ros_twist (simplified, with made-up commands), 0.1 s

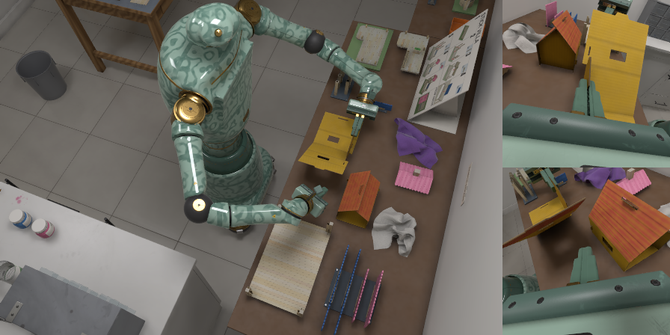R 555 -235 131, 29 77 -56, 93 -37 -2, 0. L 587 49 107, 0 -95 -31, -100 0 0, 1. Base. Camera 678 -882 1510, -25 41 -88, 92 38 -9

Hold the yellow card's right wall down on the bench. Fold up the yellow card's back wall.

right_twist: {linear: {x: 0.005, y: 0.201, z: 0.062}, angular: {x: 0.05, y: -0.02, z: 0.05}}
right_gripper: {position: 0.000}
left_twist: {linear: {x: 0.000, y: 0.000, z: 0.000}, angular: {x: 0.00, y: 0.00, z: 0.00}}
left_gripper: {position: 0.000}
cmd_vel: {linear: {x: 0.000, y: 0.000}, angular: {z: 0.00}}
